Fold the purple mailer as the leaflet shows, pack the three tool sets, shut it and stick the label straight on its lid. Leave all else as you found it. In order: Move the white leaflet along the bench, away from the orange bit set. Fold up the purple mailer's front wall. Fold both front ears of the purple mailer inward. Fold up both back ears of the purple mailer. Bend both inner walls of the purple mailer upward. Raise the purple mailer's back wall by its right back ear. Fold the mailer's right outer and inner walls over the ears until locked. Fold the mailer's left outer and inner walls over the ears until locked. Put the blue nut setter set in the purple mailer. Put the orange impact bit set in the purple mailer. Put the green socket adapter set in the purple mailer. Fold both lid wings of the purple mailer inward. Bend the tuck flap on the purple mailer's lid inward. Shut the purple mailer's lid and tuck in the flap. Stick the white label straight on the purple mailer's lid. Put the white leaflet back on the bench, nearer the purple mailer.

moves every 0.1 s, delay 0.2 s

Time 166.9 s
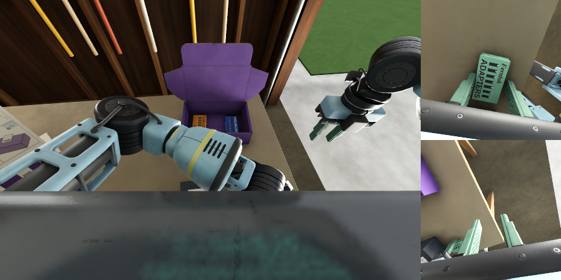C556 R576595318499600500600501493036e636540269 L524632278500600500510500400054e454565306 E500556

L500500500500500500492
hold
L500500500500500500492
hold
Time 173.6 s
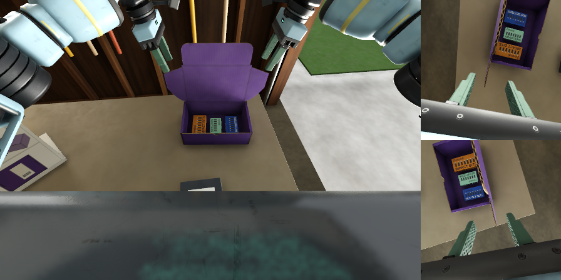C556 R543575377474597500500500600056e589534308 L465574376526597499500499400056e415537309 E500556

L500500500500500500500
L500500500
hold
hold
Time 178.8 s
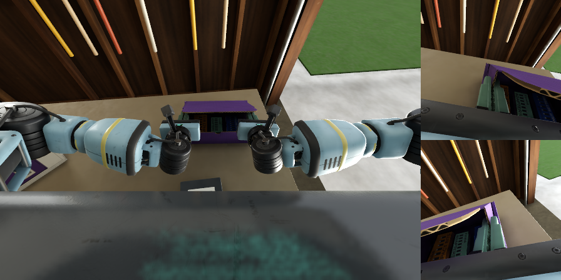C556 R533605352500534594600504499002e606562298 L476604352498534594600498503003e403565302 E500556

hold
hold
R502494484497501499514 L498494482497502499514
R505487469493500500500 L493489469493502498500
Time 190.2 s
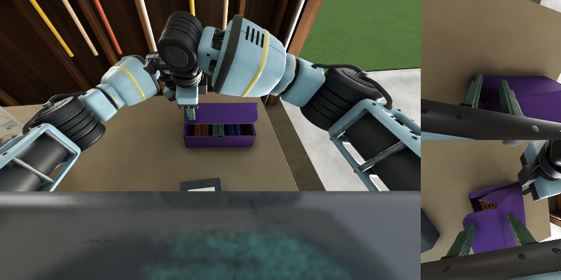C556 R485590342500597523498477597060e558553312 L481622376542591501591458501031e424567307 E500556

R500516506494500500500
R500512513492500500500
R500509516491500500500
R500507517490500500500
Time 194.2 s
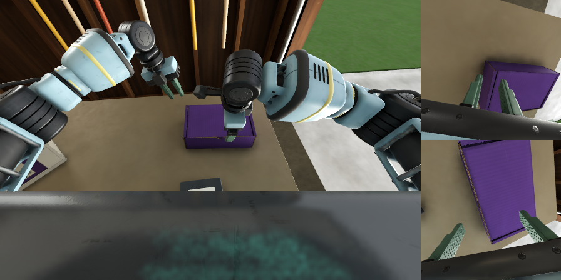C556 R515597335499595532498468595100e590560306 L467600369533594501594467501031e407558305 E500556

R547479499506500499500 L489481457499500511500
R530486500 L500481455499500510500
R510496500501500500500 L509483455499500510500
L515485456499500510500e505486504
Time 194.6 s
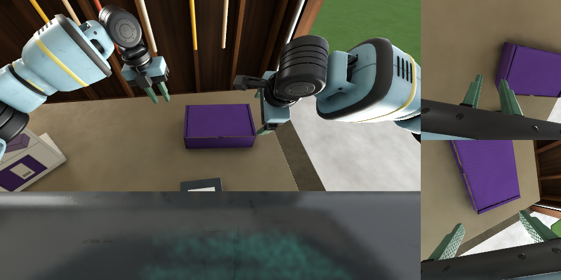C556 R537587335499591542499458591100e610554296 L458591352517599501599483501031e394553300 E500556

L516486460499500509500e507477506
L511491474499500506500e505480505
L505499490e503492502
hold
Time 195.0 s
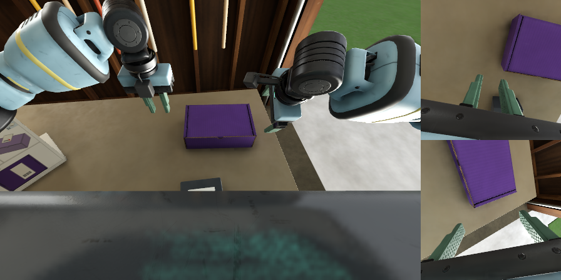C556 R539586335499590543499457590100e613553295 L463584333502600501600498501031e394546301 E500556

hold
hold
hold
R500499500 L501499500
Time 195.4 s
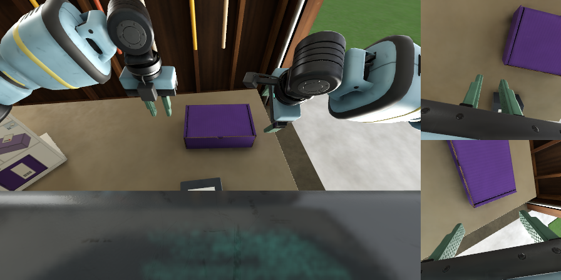C556 R539587335499591542499458591100e613553295 L464584331500600500600500502031e395545301 E500556

R500499500
hold
hold
hold
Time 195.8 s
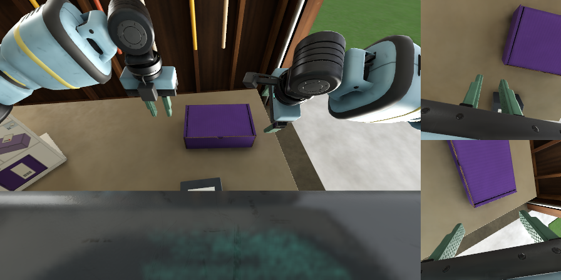C556 R539586335499591542499458591100e612553295 L464583331500600500600500501031e395544301 E500556

B495497499
B486492496
B474486493
R503498496 B464480490
L502497496 B456475488
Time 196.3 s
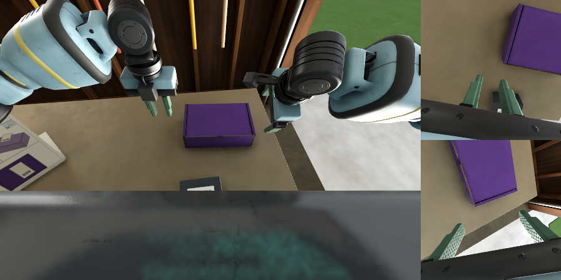C556 R539586335499591542499458591100e613553294 L465584331500600500600500501031e396544300 E500556

B450472486
B445470485
B443469485
B443468485
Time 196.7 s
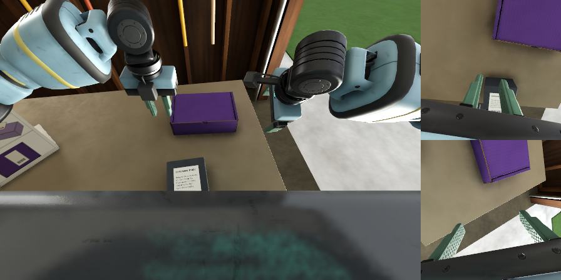C556 R539586335499591542499458591100e613553295 L464583331500600500600500501031e395544301 E500556

B444469485
B448471485
B454475487
B462479489
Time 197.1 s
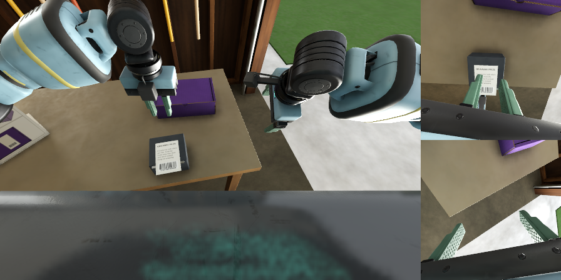C556 R539586335499591543499457590100e613553295 L464583331500600500600500501031e395544302 E500556

B471484492
B481489495
B491495498
hold
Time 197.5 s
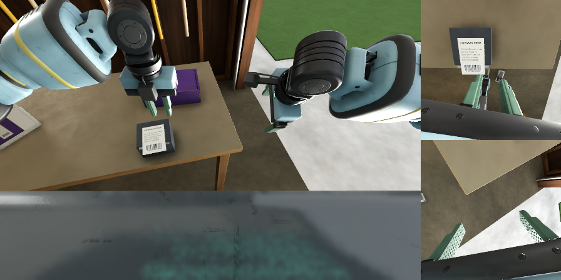C556 R539586336499590543499457590100e612553296 L464583331500600500600500501031e395544302 E500556

hold
hold
hold
hold
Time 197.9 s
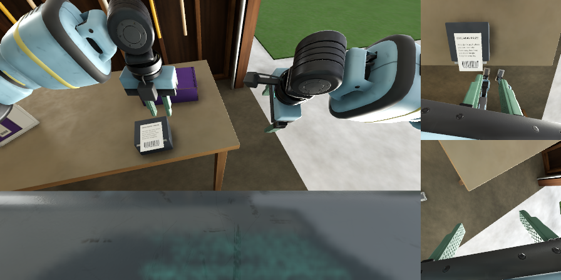C556 R539586335499591542499458591100e613553295 L464583331500600500600500501031e395544301 E500556

hold
hold
R478505495504497502460
R457509490507494504460
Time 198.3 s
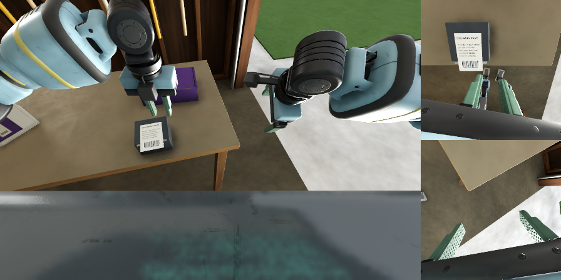C556 R539586335499590543499457590100e613553295 L464583331500600500600500501031e395544302 E500556

R447511487508493504460
R447510487509493504460
R449510487509493504460
R448510487509493505470
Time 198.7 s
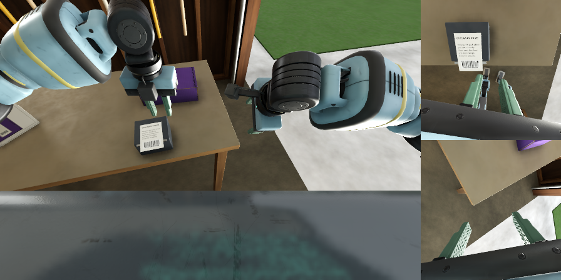C556 R525589332492587549495450586069e604557300 L464583331500600500600500501031e395544302 E500556

R448510487508493505500
R447510487509493505500e459511510
R448510487509493504500
R448510487509493504500
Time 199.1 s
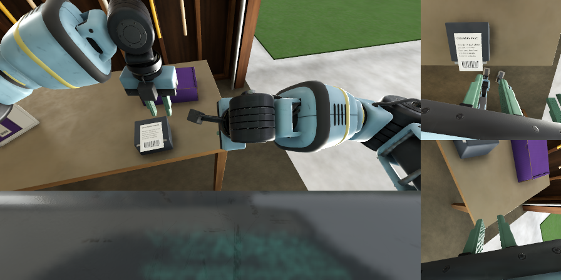C556 R502593326481579559490439579024e588564306 L464583331500600500600500501031e395544301 E500556

R448510487508493505500
R448509487509493505500
R449510487509493505500
R450511487510493505500e461509496
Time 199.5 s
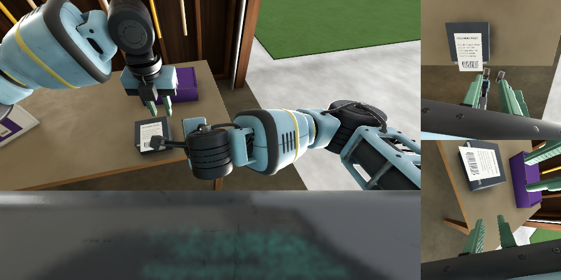C556 R480597321469569566487429569024e569569308 L464583331500600500600500501031e395544302 E500556

R458517491515494505500e467511494
R467526495521495506500e473517490
R481534499528498507500e482524487
R494536502532499508500e486526484
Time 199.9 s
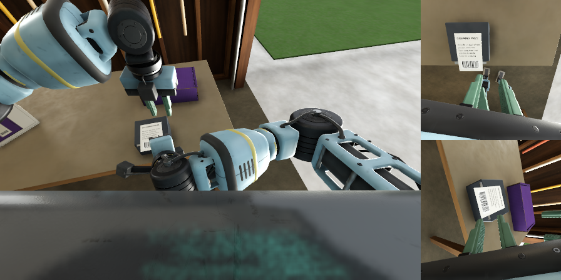C556 R459603316458554573487417554024e553573306 L464583331500600500600500501031e395544302 E500556

R500526501523499506500
R501511500510499503500
hold
hold
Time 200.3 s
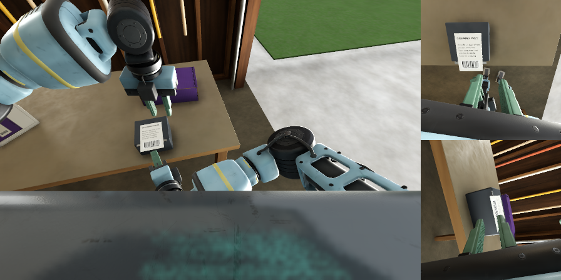C556 R454616315452519586495402519024e546583300 L464583331500600500600500501031e395544301 E500556

R494500511
R488499521
R488499523
R491500518
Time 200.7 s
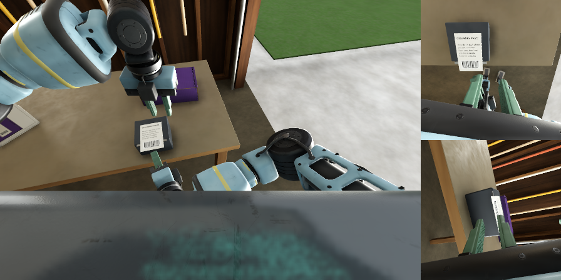C556 R453616316452517586496402517024e546583300 L464583331500600500600500501031e395544302 E500556

R495500510
hold
hold
hold
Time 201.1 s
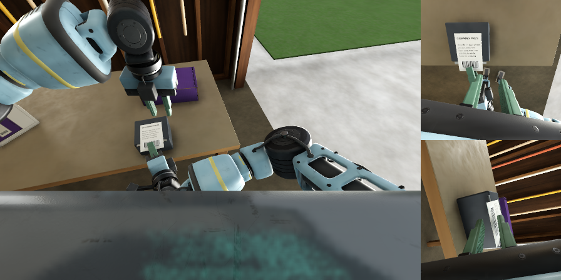C556 R449616324452517586496402517024e544582300 L464583331500600500600500501031e395544301 E500556

R500500500500500500476
hold
hold
hold
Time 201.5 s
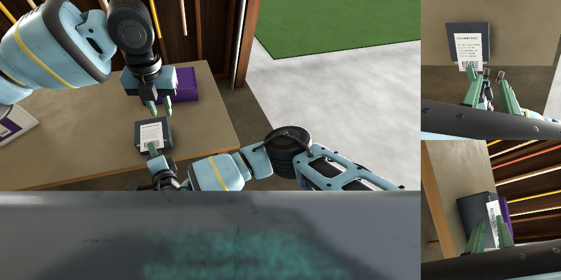C556 R449616324452517586496402517013e544582301 L464583331500600500600500501031e395544301 E500556

hold
hold
hold
hold
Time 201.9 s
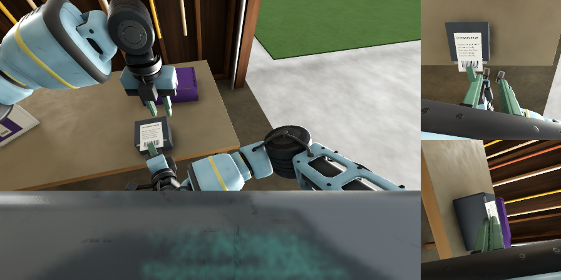C556 R448614324452514586497401515001e544581301 L464583331500600500600500501031e395545302 E500556

R501500499
R501493499e500492505
R500484499
R500477499
R500468499
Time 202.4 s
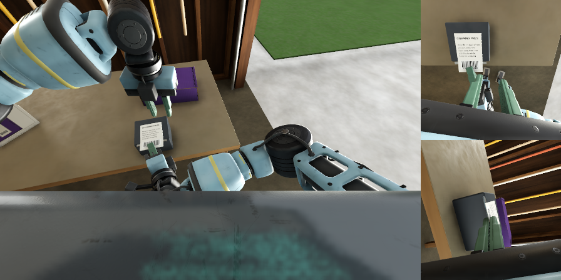C556 R449613324452516586496401516000e544580301 L464583331500600500600500501031e395544301 E500556

R500460500e502479509
R500457500e501476509
R500458500e501479508
R500475500e500488505
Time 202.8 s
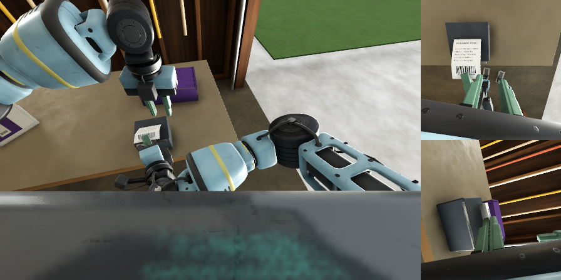C556 R449600324452517586496402517000e545574305 L464583331500600500600500501031e395544301 E500556

R500491500
hold
hold
hold
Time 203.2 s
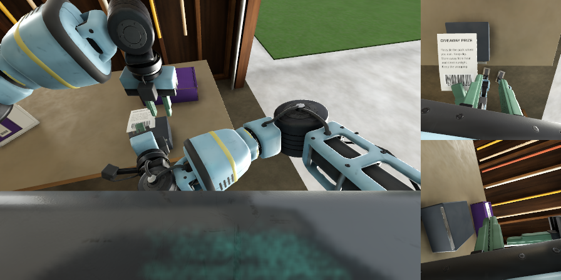C556 R449589324452517586496402517000e545568307 L464583331500600500600500501031e395544301 E500556

hold
R500501500
hold
R500501500
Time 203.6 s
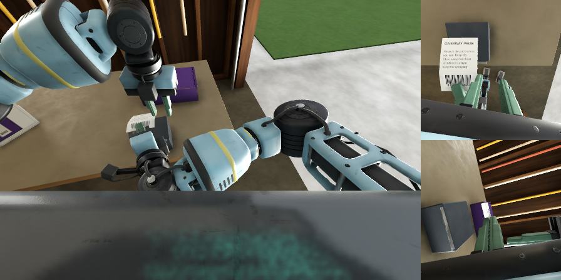C556 R449588324452517586496402517000e545568307 L464583331500600500600500501031e395544301 E500556

hold
hold
hold
B504500500
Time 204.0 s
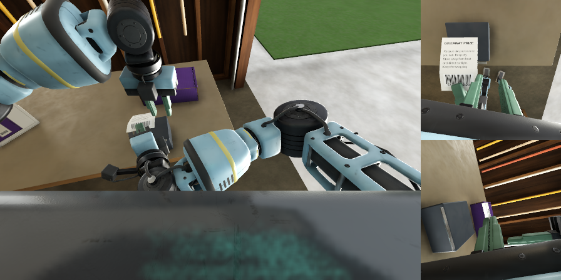C556 R449589324452517586496402517000e545568307 L464583331500600500600500501031e395544301 E500556

B515500500
B530501500
B544501501
B554501501
B557501501
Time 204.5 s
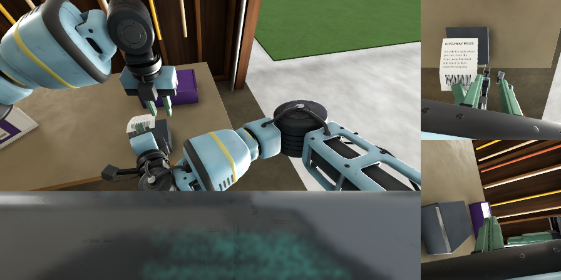C556 R449588324452516586496401516000e545568309 L464583331500600501600500501031e395544303 E500556

R500500500 B555501500
B548501501
B537501501
B522500500
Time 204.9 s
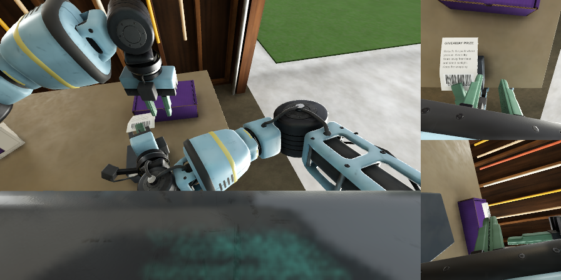C556 R449589324452517586496402517000e545568306 L464583331500600500600500501031e395544301 E500556

hold
hold
hold
hold
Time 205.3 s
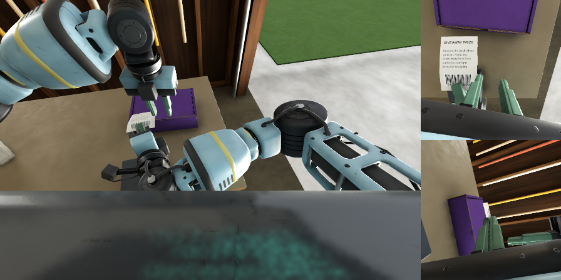C556 R449589324452517586496402517000e545568306 L464584331500600499600500501031e395544300 E500556

hold
hold
hold
hold
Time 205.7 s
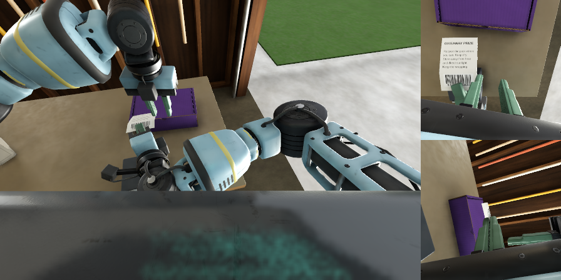C556 R449589324452517586496402517000e545568307 L464583331500600500600500501031e395544301 E500556

hold
hold
R504505522500501500500 L491501519501516499510
R508509543500503500500 L483503537503532498500
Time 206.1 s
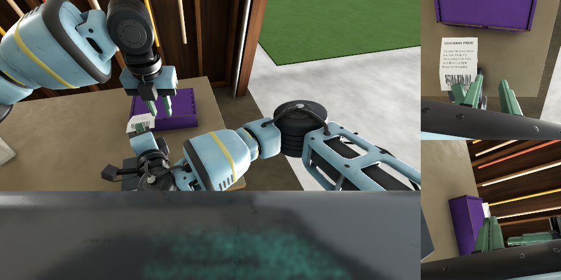C556 R449589324452517586496402517000e545568307 L464583331500600500600500501031e395544302 E500556

R510511553500504500500e514496504 L479504546504538497500
R510511553500504500500e511495503 L479504546504539497500
R510510551500503500500e508496502 L479503545504539497500
R510510551500503500500e506498501 L480503544504540498500
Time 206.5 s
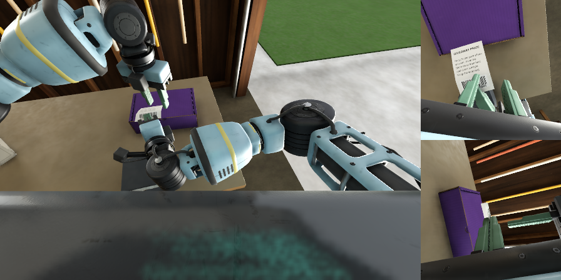C556 R451591336454517587496402517000e549567308 L460584341503600502596498472041e394545301 E500556

R510510551500503500500e502499501 L480504544504539498500
R509510547500503500500e499500500 L481503542504537497500
R506506530e498500500 L481502540503536497500
R502502510 L482502538504535498500
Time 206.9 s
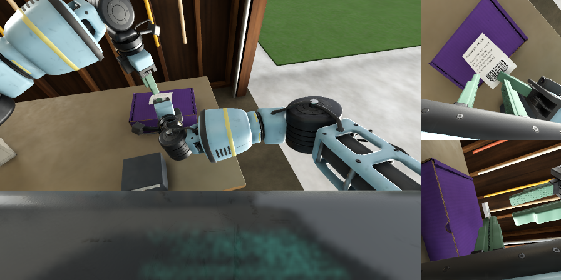C556 R454596358459517590497401517000e551567309 L451585360510599504565497424041e396545302 E500556

L488502527503525499500
L495501513502512500500
hold
hold
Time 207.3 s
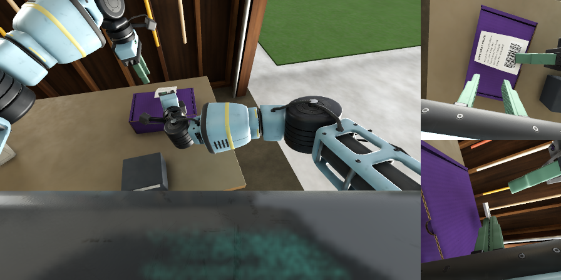C556 R457598368461517590497401517000e551566308 L443587378517598502517499401041e404544306 E500556

hold
hold
hold
R499499499
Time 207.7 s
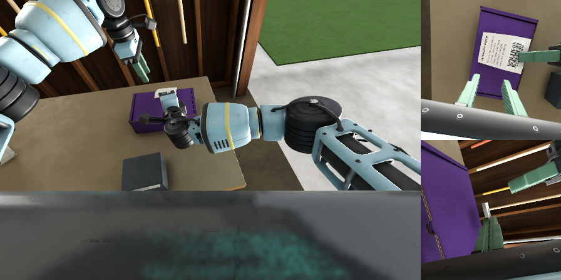C556 R457598368461517590497401517000e551566309 L443587379517599503514500401041e405544306 E500556

hold
hold
hold
R499511501498500500500 L514519503
R497521500497500500500 L527538506
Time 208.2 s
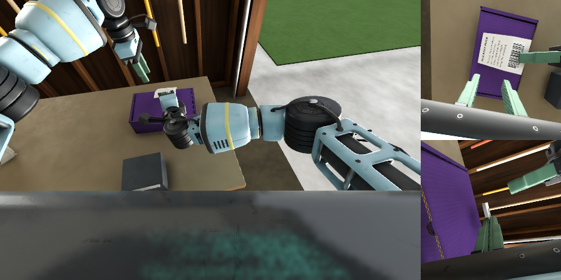C556 R456598368461517590497401517000e551566309 L443587379517599503514500401041e405544306 E500556

R498526497496500500500 L535549507
R501523494496500500500 L531542508
R501521492 L520527504
R501518492498500499500e499506498
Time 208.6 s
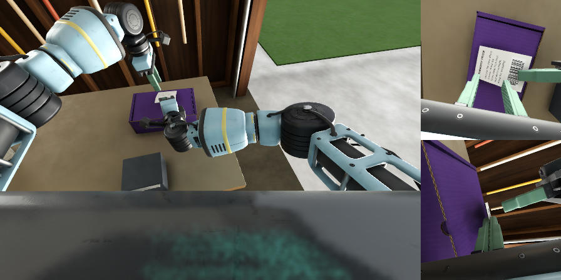C556 R455604368461519590497402520000e549570307 L450597380517599502514500401041e413550308 E500556

R500510495e499501499
hold
hold
hold
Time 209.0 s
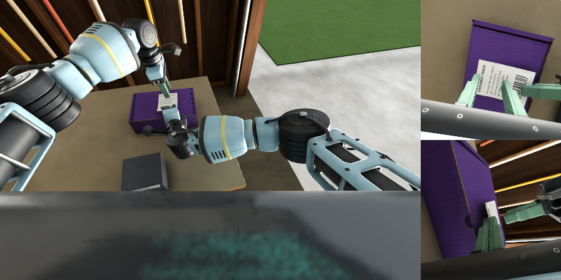C556 R456612365461523589496403524000e549573306 L457607382517599502515500401041e418553309 E500556

hold
hold
hold
L499500500
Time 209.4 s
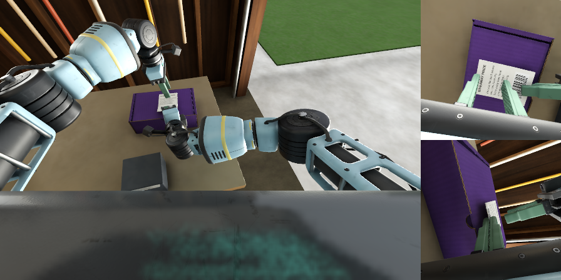C556 R456612365461523589496403524000e549573306 L457607382517598502515500401041e418553309 E500556

hold
hold
hold
L500508499
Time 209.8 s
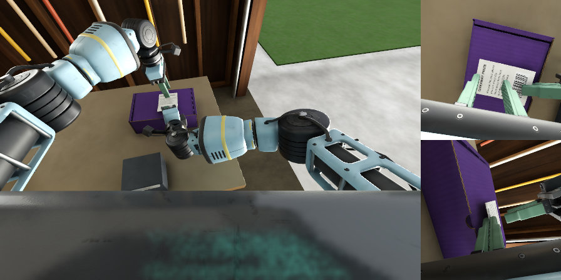C556 R456612365461523589496403524000e549573306 L457607382517599502515500401041e418553309 E500556

L500515499
L499519500
L500518501
L500511500
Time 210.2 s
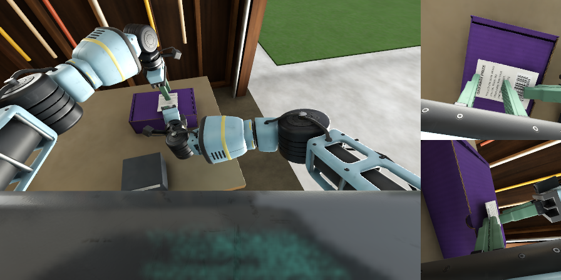C556 R456612365461523589496403524000e549573306 L457611381517598502515500401041e418555309 E500556

hold
hold
R500498500501499501510
R500498500501499501509
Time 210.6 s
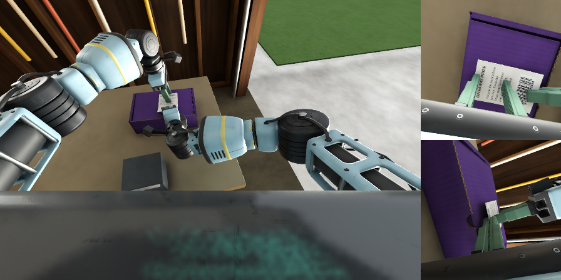C556 R456613365461524589496403524000e549573306 L456613382517598502515500401041e419556309 E500556

R500500499500500500500
hold
hold
hold
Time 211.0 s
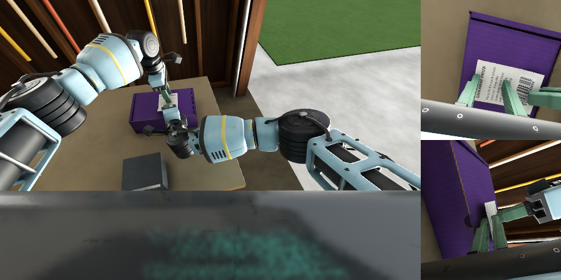C556 R456612365461523589496403523008e549573306 L456614382517599503515500401040e419557309 E500556

hold
R502500490 L500503500501500500500
R503495479499500500500 L500503500503499500500e489499498
R504482471495500499500 L500503500505499500500
